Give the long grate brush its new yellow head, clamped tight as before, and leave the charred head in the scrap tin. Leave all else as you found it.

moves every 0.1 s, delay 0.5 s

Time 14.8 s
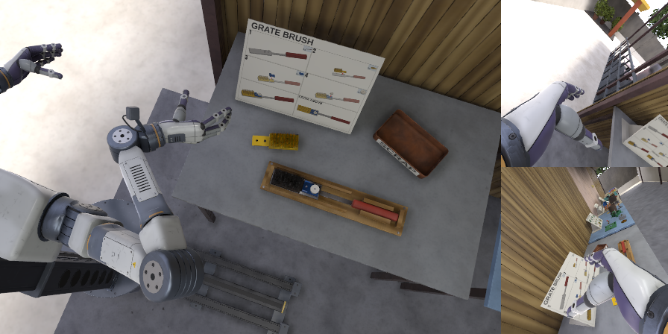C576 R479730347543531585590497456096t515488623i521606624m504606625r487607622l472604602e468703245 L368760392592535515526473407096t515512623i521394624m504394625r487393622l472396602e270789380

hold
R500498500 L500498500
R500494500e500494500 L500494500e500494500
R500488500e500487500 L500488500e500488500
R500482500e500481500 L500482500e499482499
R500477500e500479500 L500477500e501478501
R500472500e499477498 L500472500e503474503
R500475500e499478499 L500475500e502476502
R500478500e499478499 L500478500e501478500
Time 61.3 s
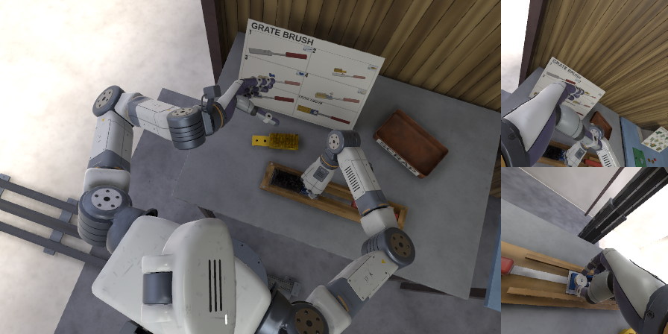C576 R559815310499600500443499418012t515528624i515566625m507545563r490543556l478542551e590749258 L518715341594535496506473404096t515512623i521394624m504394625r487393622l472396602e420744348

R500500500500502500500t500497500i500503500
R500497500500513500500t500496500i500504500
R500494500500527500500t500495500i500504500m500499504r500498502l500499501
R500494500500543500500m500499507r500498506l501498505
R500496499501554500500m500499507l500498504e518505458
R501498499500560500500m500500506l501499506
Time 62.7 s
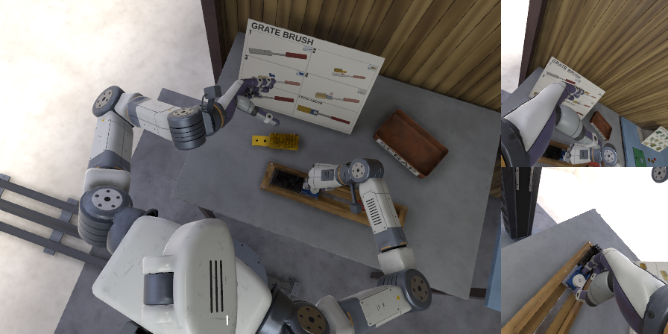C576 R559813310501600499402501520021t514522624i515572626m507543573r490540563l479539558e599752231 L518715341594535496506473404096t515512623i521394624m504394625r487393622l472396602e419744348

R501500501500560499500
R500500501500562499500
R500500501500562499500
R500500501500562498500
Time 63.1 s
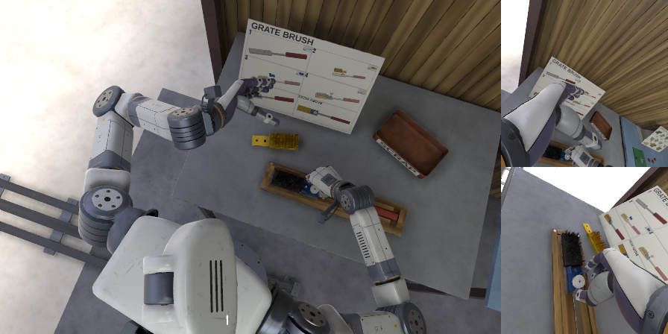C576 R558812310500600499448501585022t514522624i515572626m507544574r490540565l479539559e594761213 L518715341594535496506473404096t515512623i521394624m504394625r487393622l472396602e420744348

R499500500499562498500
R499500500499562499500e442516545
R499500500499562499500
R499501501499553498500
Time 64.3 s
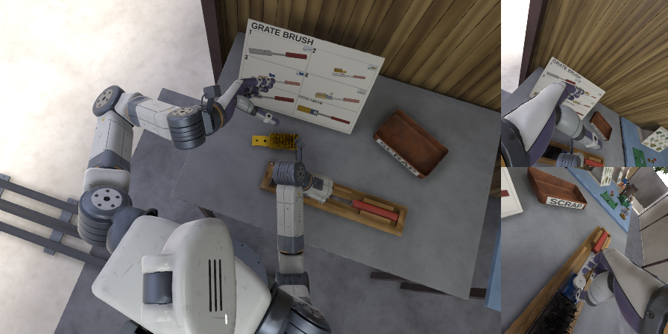C576 R559814311500600501598500481022t515522624i515572626m507544574r490540566l479539559e535788235 L518715341594535496506472404096t515512623i521394624m504394625r487393622l472396602e420744348

Rt501505500i500494500
hold
Ri500494500
Rt500504500i500494500
R500500500500496500500t500499500i500496500
R500500500500484500500t500504499i501494498
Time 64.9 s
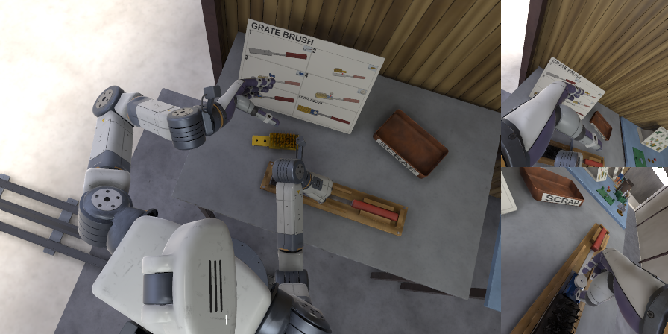C576 R559815311500600500598500478021t514522624i515572626m507544574r490540566l479539559e535788236 L518715341594535496506473404096t515512623i521394624m504394625r487393622l472396602e420744348

R500500500500470500500t501510498i502490497m500500497r500500497l500500498
R500500499500455500500t501515496i502486495l501500497e538499462
R500500500500444500500m500500497r500500497
R500500500500439500500i502486496m500500497r500500497l501501498
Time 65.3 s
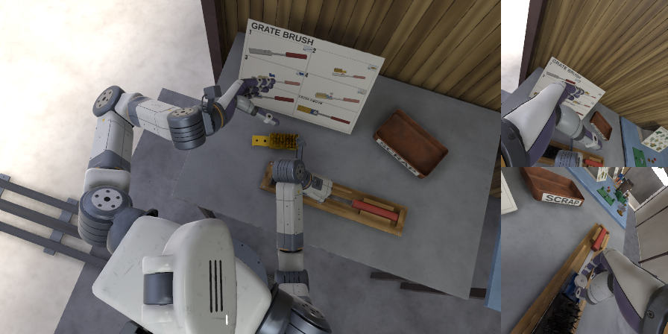C576 R559815311500600500598500478014t515526624i515566626m507544574r490540566l479539559e535788236 L518715341594535496506473404096t515512623i521394624m504394625r487393622l472396602e420744348

R500500500500438501500m500500497l500500498e563478458
R500500499501439501500m500500497r500500497l500500498
R500500500501440501500t499513497m500500497l500500498
R500500499500440501500m500500497r500501497l500501498
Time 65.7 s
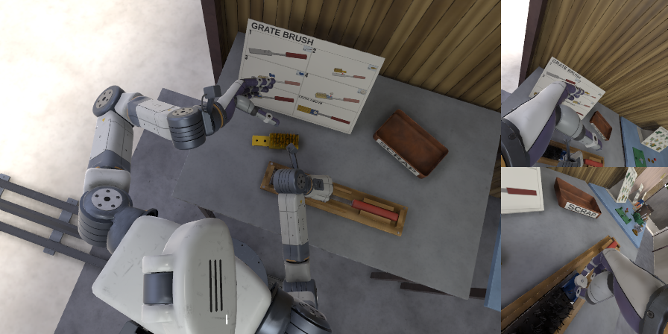C576 R559815311500600500599500517012t516527624i515564625m507544572r490540563l479539558e543789226 L518715341594535496506472404096t515512623i521394624m504394625r487393622l472396602e420744348

R501500499500440501500
R501500499500443502500i503485496m500500497r500501498l500501498
R501500500500447502500e541458521
R501500500500448502500e537456532
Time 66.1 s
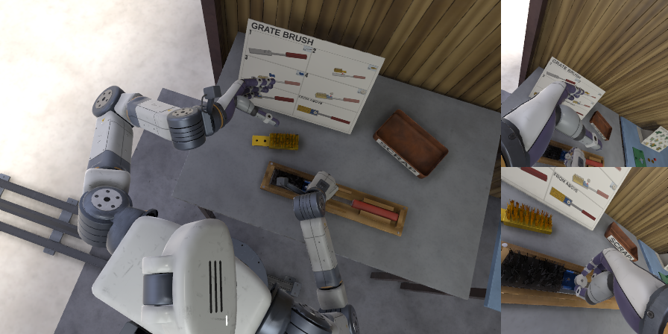C576 R559815311501600499551500586012t517528624i515564625m507544568r490540560l479540555e568781210 L518715341594535496506473404096t515512623i521394624m504394625r487393622l472396602e419744348

R502500500500448501500i502485495m500501499r499501499l500501499e527463539
R502500500500446501500
R501500501499442501500
R501500501499439501500
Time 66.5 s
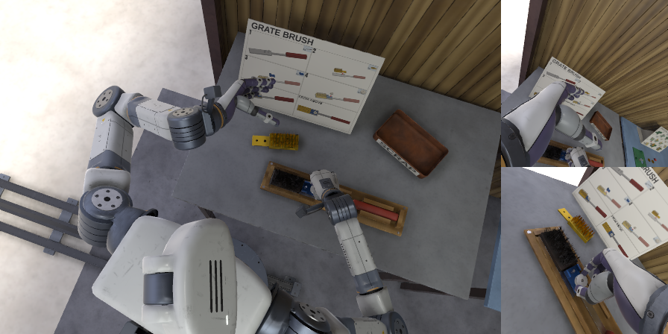C576 R558815310501600499471501596011t516528624i515565626m507544565r490541558l478541553e590764210 L518715341594535496506473404096t515512623i521394624m504394625r487393622l472396602e419744348

R501500501500438500500
R501500501500439500500
R501500501499439500500e483491555
R501500501499444500500
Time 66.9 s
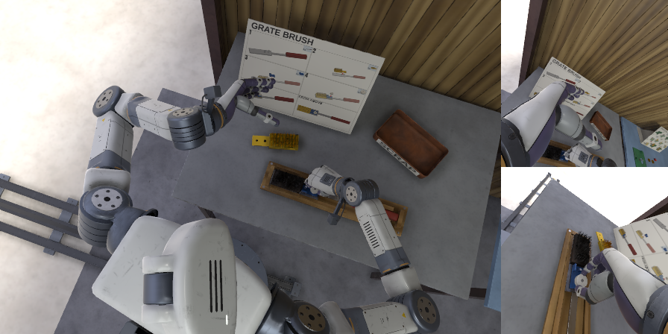C576 R558815310501600500414501552012t515528624i516564626m507545563r490542556l478542551e601750223 L518715341594535496506473404096t515512623i521394624m504394625r487393622l472396602e420744348

R500500502499455499500
R500500502499469499500
R500500501499485499500
hold
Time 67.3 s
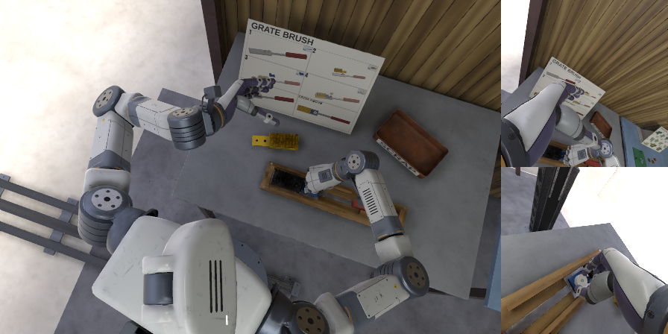C576 R559815310500600501405500470012t516528624i516564625m507545563r490542556l478542551e596750244 L518715341594535496506473404096t515512623i521394624m504394625r487393622l472396602e420744348

hold
Rt499510497i501489497r500501500
Rt500503499i501496499
Rt500499500i500501500r500499500
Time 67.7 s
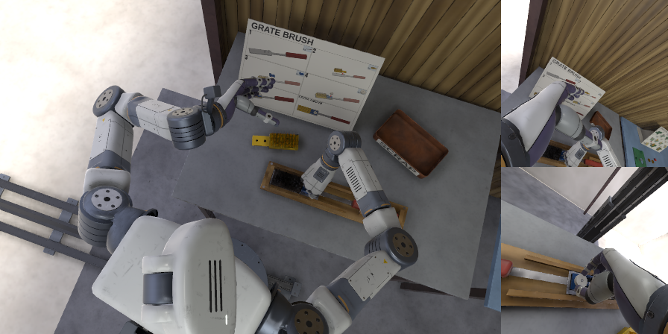C576 R559815310499600500442500419012t516528624i516564625m507545563r490542556l478542551e590747258 L518715341594535496506473404096t515512623i521394624m504394625r487393622l472396602e420744348

R500499501500502500500t500497500i500503500r500499500
R500497501500513500500t500495500i500504500
R500494500500526500500t499494500i500506500m500499505r500500503l501498502
R501494499500542500500t499497500m499499506r500499504l500499503e516503470
R501495499500553500500i499502500m499500506r500499507l501498506e519503459
R501498499500558500500m500500506r500499506l500499504e518505451
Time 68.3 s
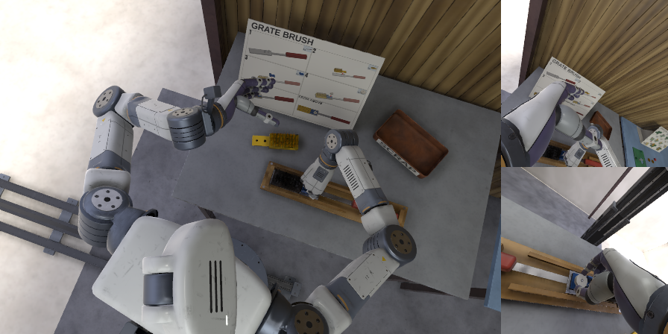C576 R559815310500600500445500416014t516527624i516566626m507545563r490542556l478542551e590747259 L518715341594535496506473404096t515512623i521394624m504394625r487393622l472396602e420744348

R500499500501559500500i500499500m500499504
R500500500501560500500m500499504r500500502l500500502
R500500500501560500500r500500502l501499502
R500500499501557501500l501500502
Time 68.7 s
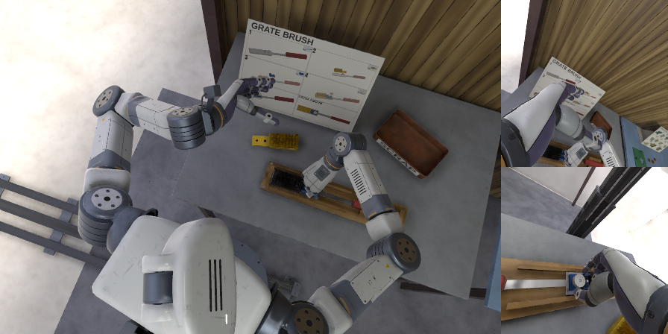C576 R558813311500600500420500440022t516521624i515572626m507544567r490541559l478541553e593748253 L518715341594535496506472404096t515512623i521394624m504394625r487393622l472396602e420744348

R499500499501556501500e494514455
R498499500501554500500l500500501e476536458
R498500500501555499500e463547463
R500500500501556499500
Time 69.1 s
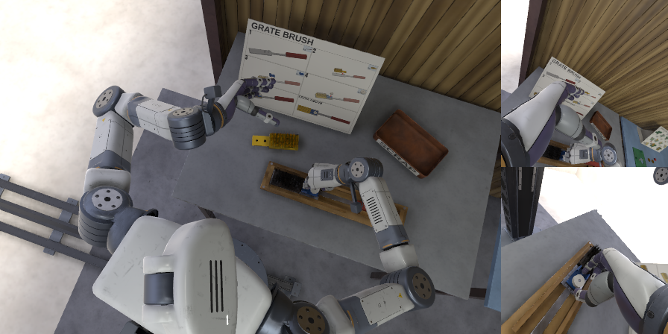C576 R559813311501600499402501518021t515521624i515572626m506543573r490540565l478539557e600750232 L518715341594535496506473404096t515512623i521394624m504394625r487393622l472396602e420744348

R501500501501558499500e453543486
R500500501500560499500
R500500500500561499500
R500500501500561498500
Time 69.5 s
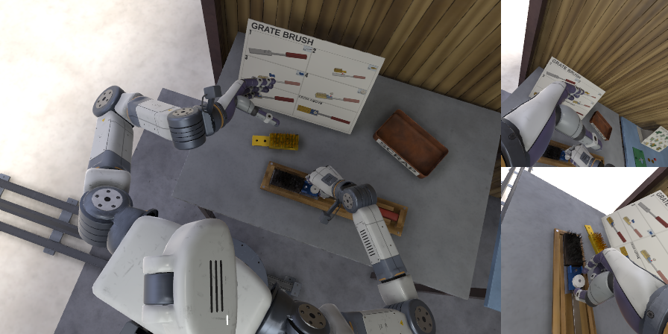C576 R559813310500600499443501582021t515521624i515572626m506543574r490540566l479539559e597756215 L518715341594535496506473404096t515512623i521394624m504394625r487393622l472396602e420744348

R500500500499561498500e436531533
R499500500499561499500e443522541
R500500500499560499500e450513547
R500501500499553499500
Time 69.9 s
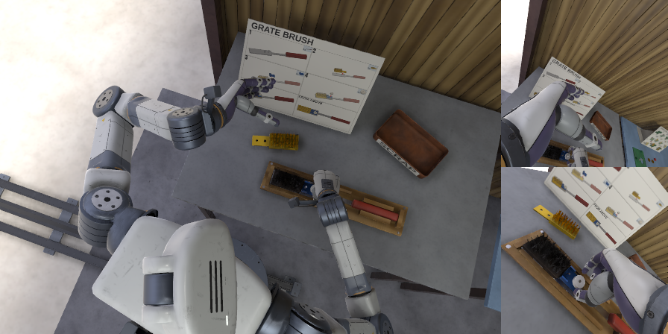C576 R559813310499600499520501598021t515521624i515572626m506543574r490540566l479539560e579774208 L518715341594535496506473404096t515512623i521394624m504394625r487393622l472396602e420744348

R499503500499543499500
R498505500499528499500
R499506500499513499500
R500504500
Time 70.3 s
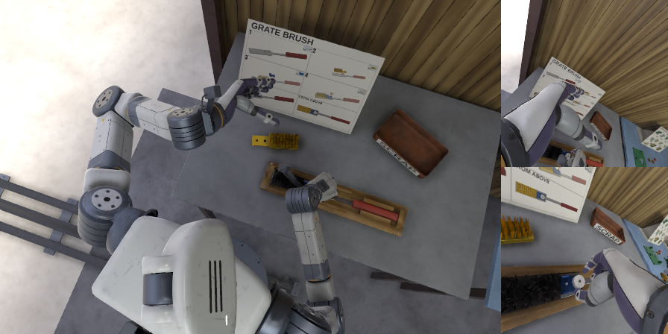C576 R559813310499600501587501549021t515521624i515572626m506543574r490540566l479539560e554787219 L518715341594535496506473404096t515512623i521394624m504394625r487393622l472396602e420744348

hold
hold
hold
hold
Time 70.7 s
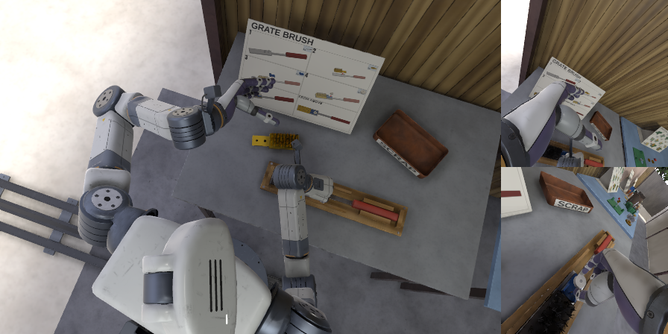C576 R559814311499600501600501490021t515521624i515572626m506543574r490540566l479539560e539789232 L518715341594535496506473404096t515512623i521394624m504394625r487393622l472396602e420744348

hold
Rt500504500i500494499
hold
Rt500504500i500495500
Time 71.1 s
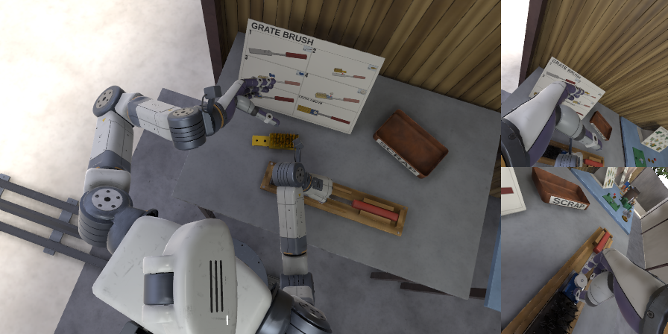C576 R559815311500600500599500487021t515521624i515572626m506543574r490540566l479539560e538789233 L518715341594535496506473404096t515512623i521394624m504394625r487393622l472396602e420744348

R500501500500498500500t500503500i500501500
R500501500500487500500t500503500
R500500500500474500500t500501500i500497500
R501500499500458500500t500506498i501491498m500500498r500500498l500500498
R501500499500447500500t501511497i502486497m500500497r500500497l501500497
